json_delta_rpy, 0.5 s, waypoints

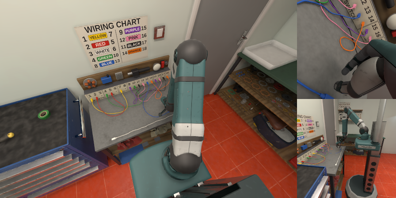R 452 -145 53, 4 -31 -95, 100 4 3, 8, tips 15 30 124, 15 64 126, 6 43 74. Base. Camera 10 150 828, 57 -19 -80, -32 -95 0

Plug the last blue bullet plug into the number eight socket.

{"arm": {"position": {"x": -24.3, "y": -4.7, "z": -14.6}, "rotation": {"roll": -2.7, "pitch": 1.5, "yaw": 1.8}, "thumb": {"thumb_x": 0.3, "thumb_y": -0.4, "thumb_z": -0.1}, "index": {"index_x": -0.3, "index_y": 0.4, "index_z": -0.2}, "middle": {"middle_x": 0.0, "middle_y": 0.1, "middle_z": -0.6}}, "base": {"forward": 0.1, "left": 0.0, "turn_left": 0.0}}
